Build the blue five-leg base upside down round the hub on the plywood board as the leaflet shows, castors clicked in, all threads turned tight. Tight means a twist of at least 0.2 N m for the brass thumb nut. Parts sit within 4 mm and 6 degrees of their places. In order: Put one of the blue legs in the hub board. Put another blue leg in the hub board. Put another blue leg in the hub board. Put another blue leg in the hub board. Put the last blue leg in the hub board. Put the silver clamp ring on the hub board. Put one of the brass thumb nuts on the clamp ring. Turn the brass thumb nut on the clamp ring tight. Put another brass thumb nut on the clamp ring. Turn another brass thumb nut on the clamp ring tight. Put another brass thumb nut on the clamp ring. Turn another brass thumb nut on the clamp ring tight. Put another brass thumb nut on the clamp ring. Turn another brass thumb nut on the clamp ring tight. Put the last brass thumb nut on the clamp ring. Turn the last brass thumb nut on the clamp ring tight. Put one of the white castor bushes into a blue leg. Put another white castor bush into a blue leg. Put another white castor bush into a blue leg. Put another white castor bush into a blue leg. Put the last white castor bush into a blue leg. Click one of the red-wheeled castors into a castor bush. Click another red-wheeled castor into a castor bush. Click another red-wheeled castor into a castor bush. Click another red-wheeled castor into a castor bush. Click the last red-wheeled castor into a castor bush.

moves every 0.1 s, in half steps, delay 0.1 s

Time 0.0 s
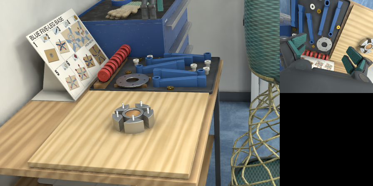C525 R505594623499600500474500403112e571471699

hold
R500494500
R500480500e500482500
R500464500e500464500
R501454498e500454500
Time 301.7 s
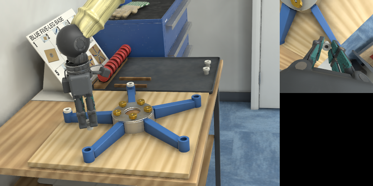C525 R450633499501600500512500401024e535510556

R492526445e486532465
R495522473
R498514492
hold
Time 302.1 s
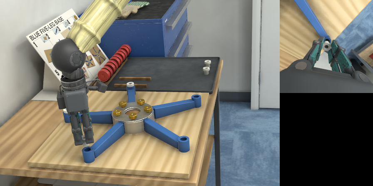C525 R448639489500600500512500401024e532517547

hold
hold
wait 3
R504502500
R509504501
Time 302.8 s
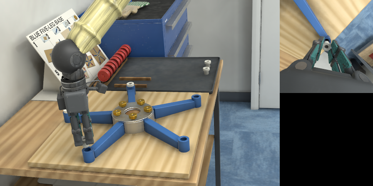C525 R448639489500600500512500401024e532517547

R508506503
R503508502
R500510500
R498510499
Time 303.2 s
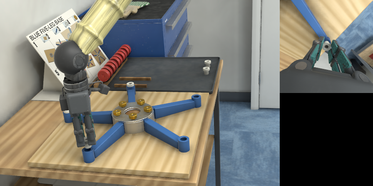C525 R449640489500600500512500401024e532517547

R501510498
R501510498
R501514498
R501520498
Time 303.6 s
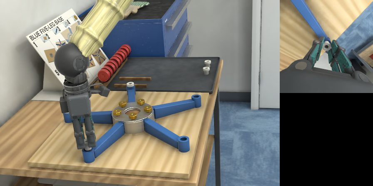C525 R449641489500600500512500401024e531518547

R501524498
R500502500
hold
hold
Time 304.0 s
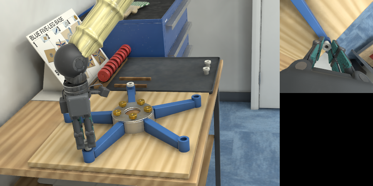C525 R449642489500600500512500401024e531518546

hold
hold
hold
R503498499
R506496502
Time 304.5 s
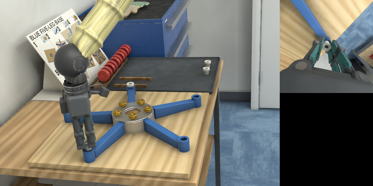C525 R449642489500600500512500401024e531518546

R506498502
R503502502
R502506501
R500510500
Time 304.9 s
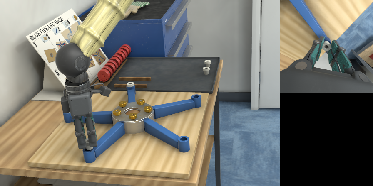C525 R450641490500600499512500401024e532517547

R500514500
R500518500
R500522500
R498502499
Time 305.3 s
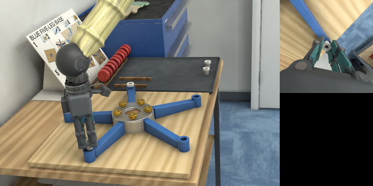C525 R450642490500600500512500401024e532518546

R500502500
hold
hold
hold
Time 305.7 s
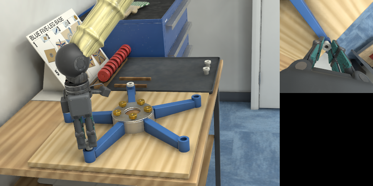C525 R450642490500600499512500401024e532517546

hold
R502502501
R503500502
R507498504
R505502503
R502506501
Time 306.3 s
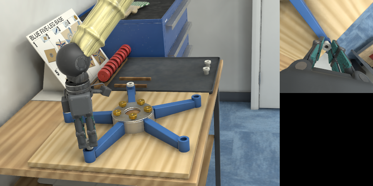C525 R450641490500600500512500401024e532517547

R501510498
R501514498
R500518500
R500522500
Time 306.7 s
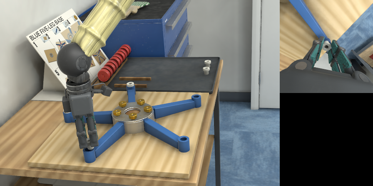C525 R451641490500600500512500401024e532517546

R498502499
R498500499
hold
hold
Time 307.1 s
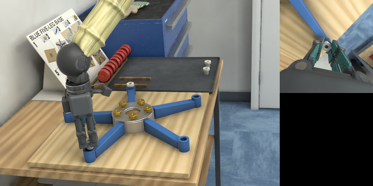C525 R450642490500600500512500401024e532517546

hold
hold
hold
R503498502
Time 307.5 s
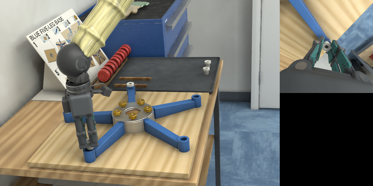C525 R450642490500600500512500401024e532517546

R505498503
R503500502
R502506501
R500508500
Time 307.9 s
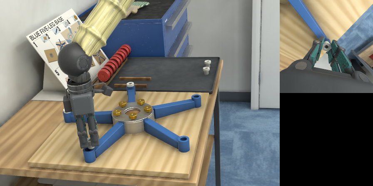C525 R451642490500600500512500401024e532516547

R500512500
R500516500
R500520500
R501522498
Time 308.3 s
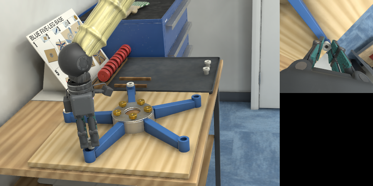C525 R451642490500600500512500401024e532516547

R498500499
R498500499
hold
hold
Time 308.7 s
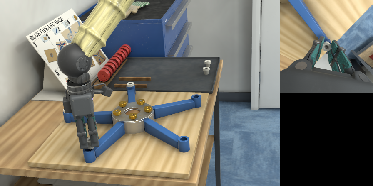C525 R451642490500600500512500401024e532516546

hold
hold
R500494500
R500490500
R494490494
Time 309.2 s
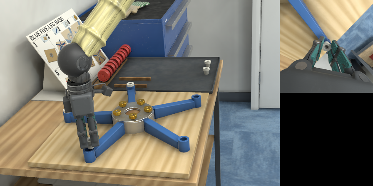C525 R451641490500600500512500401024e532516546

R490494489
R491498492
hold
hold
